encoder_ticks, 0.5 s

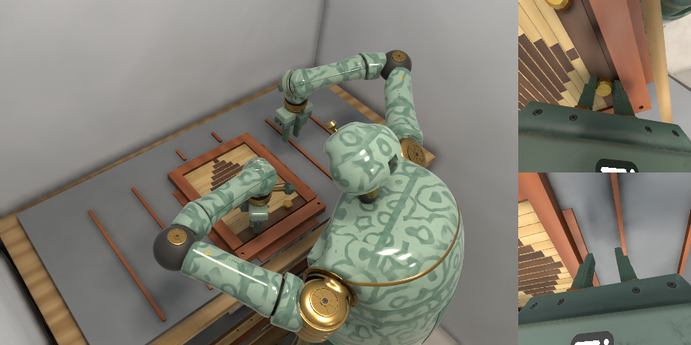R joints 140 65 -122 118 133 -100 100, 458 -316 99, 0 1 -100, -35 -94 -1, 35. L joints 113 16 -95 118 127 -100 -14, 384 9 63, -1 -1 -100, -55 83 0, 27. Torso joints 202. Base. Camera 41 663 1137, 31 -58 -76, -85 -52 5
3638,2784,655,3395,3567,912,3183,35,3335,2226,962,3391,3493,914,1886,27,202,0,0,2048

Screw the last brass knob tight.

3636,2784,655,3393,3565,914,3181,35,3210,2227,1076,3390,3506,734,1247,19,202,0,0,2048
